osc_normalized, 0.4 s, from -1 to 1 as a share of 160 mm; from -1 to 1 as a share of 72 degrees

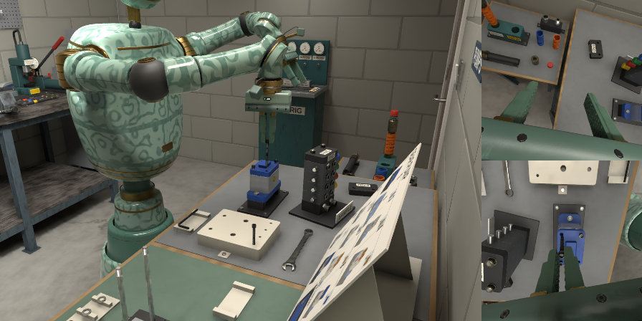R 555 -109 206, 0 0 -100, -97 -25 0, 9. L 518 259 296, 57 -1 -82, 0 -100 1, 67. Base. Camera 908 -999 506, -41 84 -35, 90 43 0

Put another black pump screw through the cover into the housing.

[0.000, -0.005, -0.047, 0.000, -0.008, 0.014, 1.00, 0.000, 0.000, 0.000, 0.000, 0.000, 0.000, -0.21, 0.000, 0.000, 0.000]
